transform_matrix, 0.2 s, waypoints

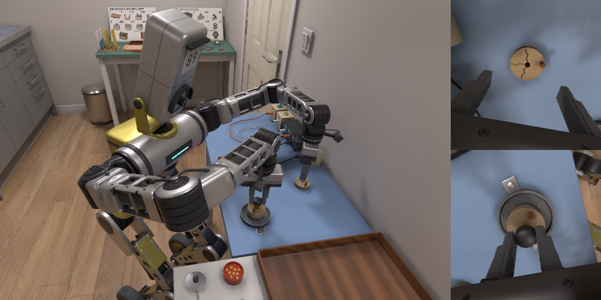R 356 60 76, 0 0 -100, -84 -55 0, 26. L 418 282 77, 0 -1 -100, 33 -94 0, 86. Base. Camera 568 -480 663, -43 69 -58, 84 54 3
right matrix: 0.550 -0.835 -0.002 0.356 -0.835 -0.550 0.004 0.060 -0.005 -0.001 -1.000 0.076; gripper: 0.026
left matrix: 0.944 0.329 -0.004 0.418 0.329 -0.944 -0.006 0.282 -0.005 0.005 -1.000 0.077; gripper: 0.086
base: 0.000 0.000 0.000

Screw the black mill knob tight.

right matrix: 0.128 -0.992 -0.001 0.355 -0.992 -0.128 -0.004 0.058 0.004 0.002 -1.000 0.076; gripper: 0.018
left matrix: 0.944 0.329 -0.003 0.418 0.329 -0.944 -0.006 0.281 -0.005 0.004 -1.000 0.077
